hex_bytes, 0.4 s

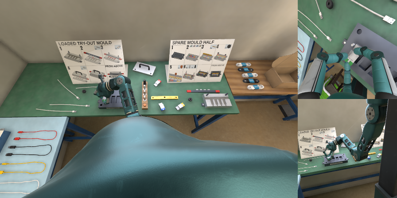R -308 677 365, -47 89 -1, 88 47 2, 27, tips 0 -7 145, 25 14 152, -26 15 152. Base. Camera 746, 0 89 46, 100 0 0

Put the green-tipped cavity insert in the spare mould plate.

7F78417EE800800800EA680080080080C80680D8008007FA800800800
